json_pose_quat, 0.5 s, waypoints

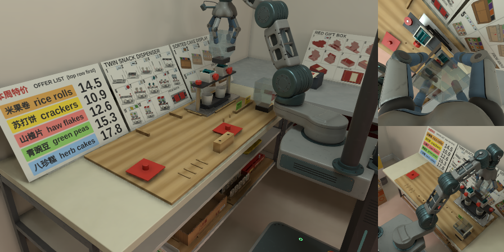R 607 -149 322, 0 1 -100, -1 -100 -1, 85, tips 0 -52 157, 52 0 158, 0 52 157, -52 0 157. Base. Camera -143 1101 607, 53 -71 -45, -80 -61 2
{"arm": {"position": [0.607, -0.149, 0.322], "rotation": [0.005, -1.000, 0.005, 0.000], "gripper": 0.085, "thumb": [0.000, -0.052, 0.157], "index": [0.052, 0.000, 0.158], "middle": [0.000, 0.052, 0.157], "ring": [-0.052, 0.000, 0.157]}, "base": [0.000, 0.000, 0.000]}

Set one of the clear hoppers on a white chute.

{"arm": {"position": [0.609, -0.168, 0.315], "rotation": [0.002, -1.000, 0.008, -0.003], "gripper": 0.070, "thumb": [0.000, -0.044, 0.156], "index": [0.039, 0.000, 0.155], "middle": [0.000, 0.038, 0.155], "ring": [-0.039, 0.000, 0.155]}}
